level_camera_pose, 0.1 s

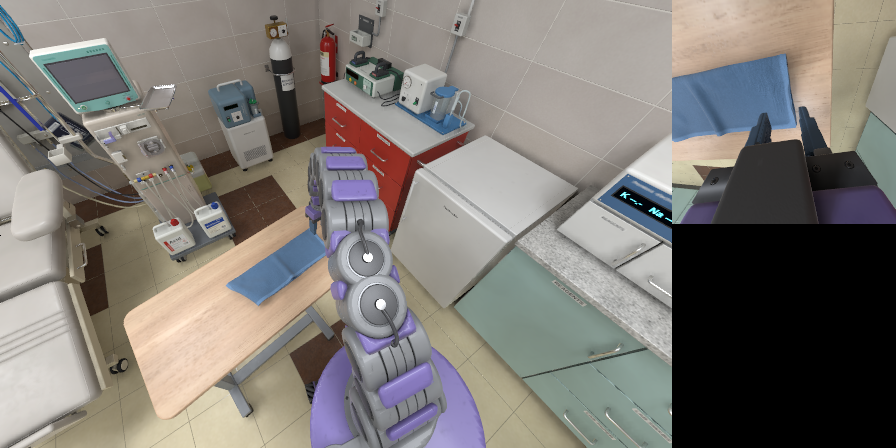R -67 807 605, -9 99 -7, 75 11 66, 42. Base. Head -22 52. Camera 1750, 0 79 61, 100 0 0
R483702401491599493575511566042 B500500500 E500500

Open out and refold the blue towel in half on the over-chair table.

R482703400492599494575511566060
